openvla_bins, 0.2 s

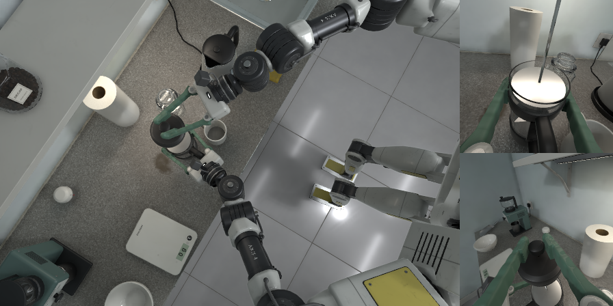R -162 -64 700, -85 49 19, -47 -87 13, 24. L -165 -39 907, -68 -59 43, 69 -72 11, 88. Camera 1012, 0 -14 -99

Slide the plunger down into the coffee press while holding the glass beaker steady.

129 129 141 128 128 128 0 128 128 128 128 128 128 159
